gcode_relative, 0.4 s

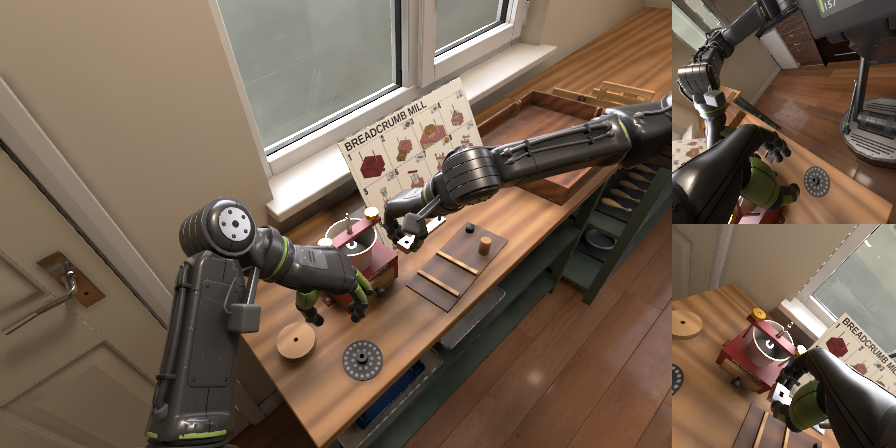R 559 -151 172, 0 -3 -100, 100 5 0, 20, tips 15 29 124, 23 65 125, 6 65 125, -10 43 56, -22 42 51. L 498 63 226, 1 0 -100, 46 89 0, 39, tips 14 -20 125, 24 -73 126, 6 -74 125, -10 -40 66, -21 -39 59. Base. Camera 236 195 682, 62 -38 -69, -62 -77 -13

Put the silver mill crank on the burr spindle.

T1 G91 G1 X61.7 Y34.2 Z55.0 A-0.3 B-0.3 C-1.4 S5.7
T2 G91 G1 X0.0 Y0.0 Z0.0 A0.0 B0.0 C0.0 S38.9
